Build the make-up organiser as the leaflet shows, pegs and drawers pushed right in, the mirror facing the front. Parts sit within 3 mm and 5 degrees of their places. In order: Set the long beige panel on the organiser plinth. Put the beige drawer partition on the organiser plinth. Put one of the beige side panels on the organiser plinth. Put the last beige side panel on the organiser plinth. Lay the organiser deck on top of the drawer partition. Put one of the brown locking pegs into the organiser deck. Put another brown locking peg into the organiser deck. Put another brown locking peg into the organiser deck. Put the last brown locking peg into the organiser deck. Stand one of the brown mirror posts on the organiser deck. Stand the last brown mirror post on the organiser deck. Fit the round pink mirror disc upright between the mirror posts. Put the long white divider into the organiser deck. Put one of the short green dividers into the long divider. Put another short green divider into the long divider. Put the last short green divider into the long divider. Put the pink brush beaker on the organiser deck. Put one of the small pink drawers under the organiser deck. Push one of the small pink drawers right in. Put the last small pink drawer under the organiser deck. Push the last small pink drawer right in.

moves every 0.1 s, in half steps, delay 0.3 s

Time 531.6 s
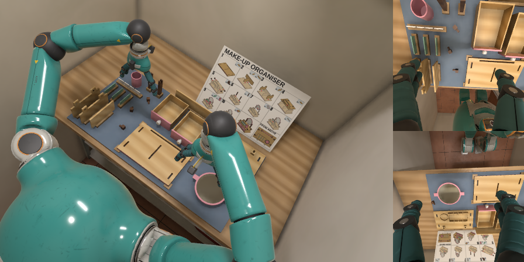C557 R532683331500600500416500555126t500425646i512574647m488574647e549636259 L477704424500600500584500446126t500575645i512426647m488426647e407671421

hold
R500494500 L500492500
R499478497e494480495 L498476499e509504504
R497460496503500499500e491460491 L499456497503500499500e513498506
R499448497e490450493 L499446497e513482502
R499448497e493452497 L499448497e511474496
R500454500e494452499 L500456500500500500500e507472494
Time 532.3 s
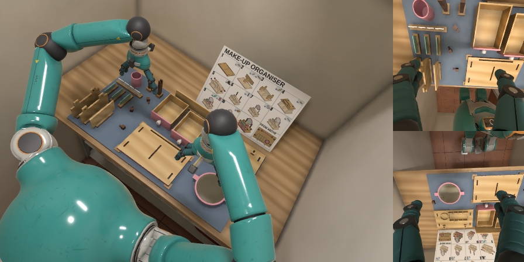C557 R532680331500600501416500555126t500425646i512574647m488574647e548635258 L477700424500600500584500446126t500575645i512426647m488426647e408671421

R501462503e496452500 L502464501e503468493
R501476503e496452500 L501478503497500501500e500470491
R503494504497500501500e500470504 L503498504e500486496
R503504504 L503508504
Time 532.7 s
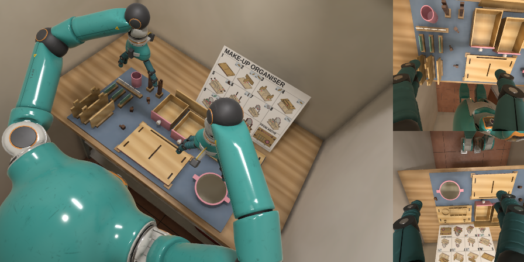C557 R532669330501600502416500555126t500425646i512574647m488574647e546624257 L477689423501600501584500446126t500575645i512426647m488426647e410666421

L499508502499500502500
hold
L499494497
L504500500500502500500t500496500i500504500m500504500
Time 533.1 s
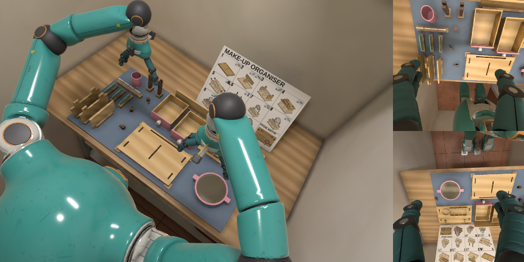C557 R532668331500600500416500555126t500425646i512574647m488574647e546618258 L478689424500600499584500446126t500575645i512426647m488426647e410662420

L521514508500518500500t500488500i500512500m500512500e510494498
L540530514502536501500t500488500i500512500m500512500e522484495
L559546519502554501500t500490500i500511500m500511500e537482493
L574556526502566501500t500493500i500511500m500511500e553482490
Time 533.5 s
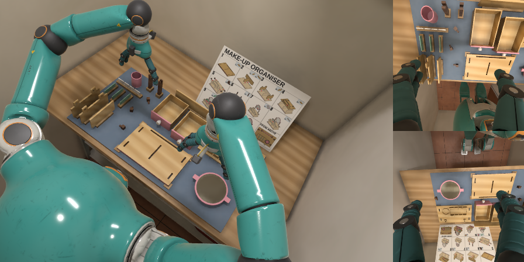C557 R532668331500600500416500555126t500425646i512574647m488574647e546618258 L478689424500600499583500444126t500573646i512428647m488428647e411662420

L579562529504570502500t500494500i500511500m500511500e562498490
L581560529504572500500t500494500i500511500m500511500e571514489
L581564529504574500500t500494500i500511500m500511500
L581564529504574500500t500493500i500511500m500511500
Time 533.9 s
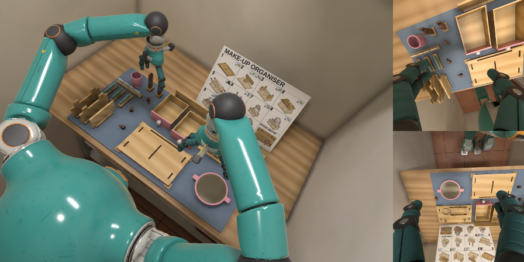C557 R532668331500600500416500555126t500425646i512574647m488574647e546618258 L492699429498600500553501415100t500560646i512443647m488443647e419659418

L581564529504574497500t500492500i500511500m500511500
L581564529504574497500t500492500i500511500m500511500
L579562529505572498500t500491500i500512500m500512500
L574558526505566498500t500491500i500512500m500512500
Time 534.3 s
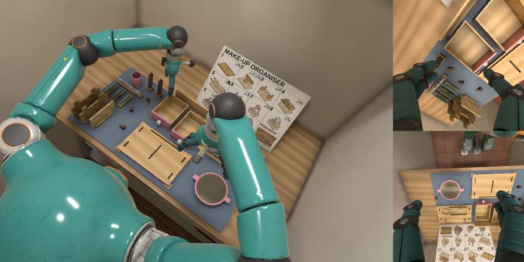C557 R532668331500600500416500555126t500425646i512574647m488574647e546618258 L509713435499600503501503400080t500553646i512456647m488456647e436664415

L555554519503550499500t500491500i500512500m500512500
L532546511503530499500t500490500i500513500m500513500
L514528507503514499500t500488500i500512500m500512500
L505510504t500488500i500506500m500506500
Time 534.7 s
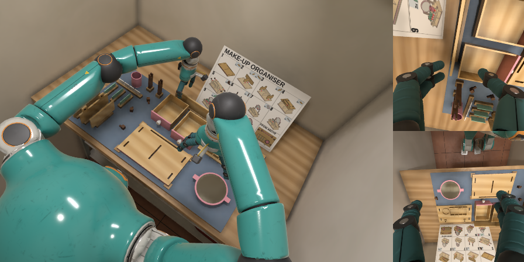C557 R532668331500600500416500555126t500425646i512574647m488574647e546618258 L525726441502600505453505412056t500542646i512469647m488469647e454672407

Lt500487499i500505499m500505499
Lt500487499
Lt500493498i500508498m500508498
Lt500497500i500501500m500501500
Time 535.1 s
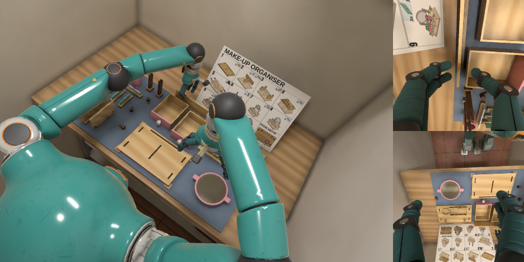C557 R532667331500600500416500555126t500425646i512574647m488574647e546618258 L528731442503600505444506417032t500529646i512481647m488481647e461676402

L500502500t500495498i500503499m500503499
L501512498t500499501i500498501m500498501
L504522497500498500500t500496499i500503499m500503499
L504526497t500490496i500508497m500508497
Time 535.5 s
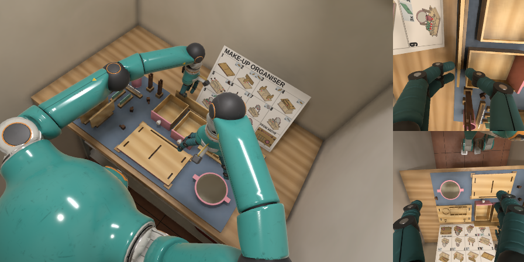C557 R532667331500600500416500555126t500425646i512574647m488574647e546618258 L528731442503600506444506417018t500521645i512485646m488485646e461676402

L503528499t500500501i500498501m500498501
L501528498
L501524498i500494502m500494502
L500514500
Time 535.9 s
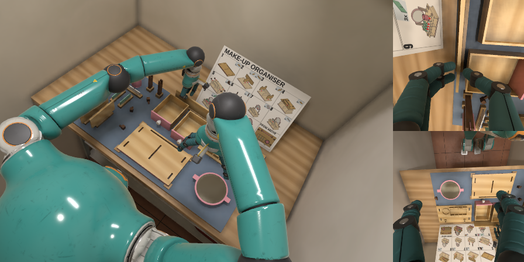C557 R532667331500600500416500555126t500425646i512574647m488574647e546618258 L528735442503600506445506417008t500514643i512489644m488489644e461678402

hold
hold
Lt500496500i500503500m500503500
Lt500494500i500505500m500505500
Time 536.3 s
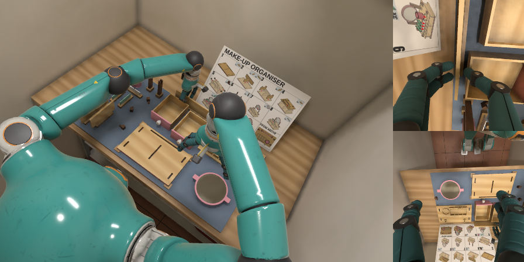C557 R532667331500600500416500555126t500425646i512574647m488574647e546618258 L528740441503600506445506417017t500518646i512483646m488483646e461680403

hold
Lt500494500i500505500m500505500
Lt500494500i500505500m500505500
Lt500495500i500505500m500505500
Lt500499500i500502500m500501500
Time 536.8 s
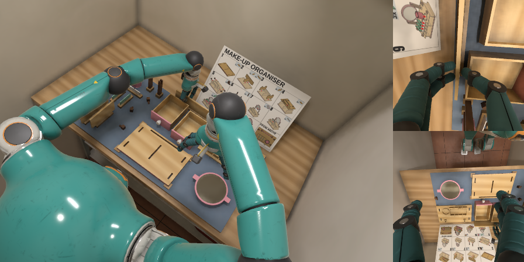C557 R532667331500600500416500555126t500425646i512574647m488574647e546618258 L528739441503600506445506417008t500513646i512487646m488487646e461680403

Lt500489494i500508496m500508496
Lt500478487i500516492m500516492
Lt500470480i500523487m500523487
hold
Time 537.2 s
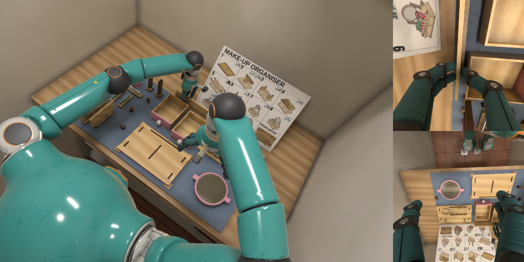C557 R532667331500600500416500555126t500425646i512574647m488574647e546618258 L528739441503600506445506417004t500510646i512490647m488490647e461680403

L500490500t500472482i500523488m500523488
L500478500
L500462500
L500452500
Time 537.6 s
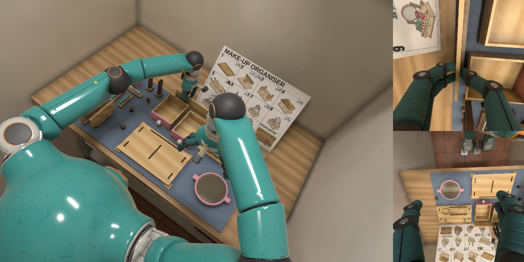C557 R532667331500600500416500555126t500425646i512574647m488574647e546618258 L528739442503600506445506417000t500508645i512491646m488491646e461680403

L500440500
L501432498
L501438498
L501454498
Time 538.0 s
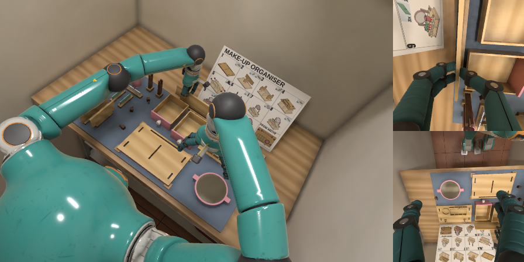C557 R532667331500600500416500555126t500425646i512574647m488574647e546618258 L528731442503600506445506417000t500508645i512491646m488491646e461676402

L500474500
hold
hold
hold
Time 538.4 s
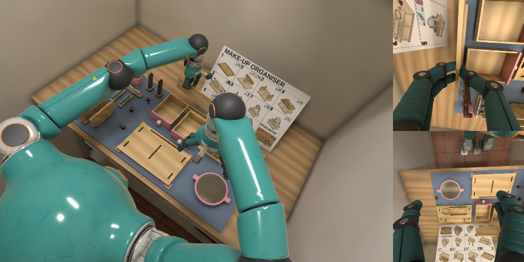C557 R532667331500600500416500555126t500425646i512574647m488574647e546618258 L529719441503600506445507417000t500508645i512491646m488491646e463670399

L492500485
L481502471
L469504459
L462506444
L456506435
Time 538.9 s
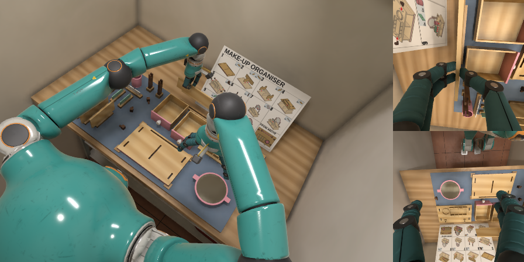C557 R532668331500600500416500555126t500425646i512574647m488574647e546618258 L528719440503600506445506417000t500508645i512491646m488491646e461669401

L450506428499500497500
L446506422
L444508418
L444508416
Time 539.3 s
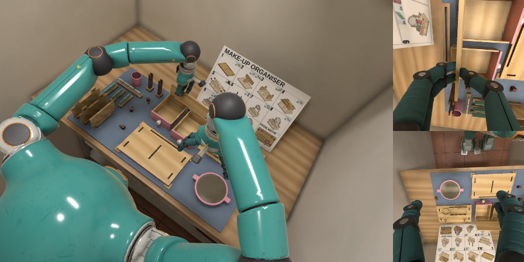C557 R532667331500600500416500555126t500425646i512574647m488574647e546618258 L520720429503600506445507417000t500508645i512491646m488491646e445669412

L444508416498500499500
L447512420
L457530436
L470550455500500500500
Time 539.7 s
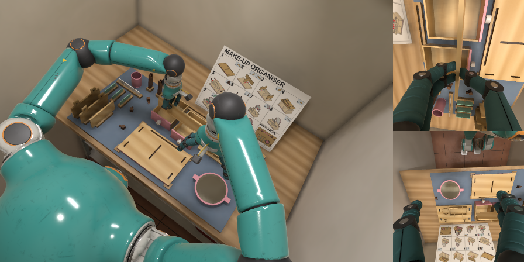C557 R532667331500600500416500555126t500425646i512574647m488574647e546618258 L508721412505600507445508417000t500508645i512491646m488491646e432669418

L484554477
L496544494
L500524500497500501500
L500508500
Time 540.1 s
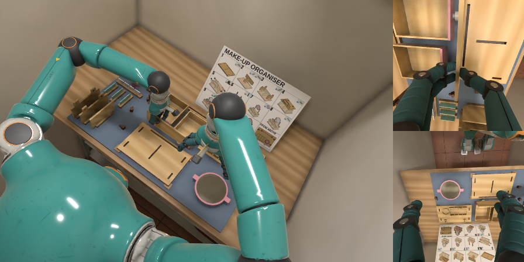C557 R532667331500600500416500555126t500425646i512574647m488574647e546618258 L499728398506600507445509417000t500508645i512491646m488491646e426671420

hold
hold
L500506500
L500510500
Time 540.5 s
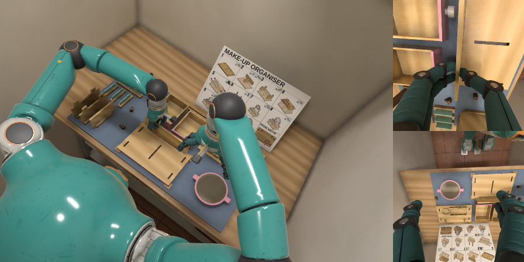C557 R532667331500600500416500555126t500425646i512574647m488574647e546618258 L498734397505600506445508417000t500508645i512491646m488491646e425675420

L500512500
L500510500501502498500
L500508500
L500506500t500473483i500523487
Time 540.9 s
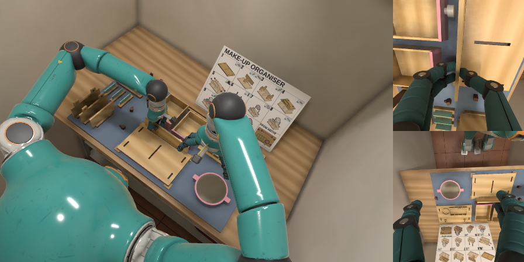C557 R532667331500600500416500555126t500425646i512574647m488574647e546618258 L498735397505600506445508417000t500508645i512491646m488491646e425675420

hold
L500502500
hold
hold
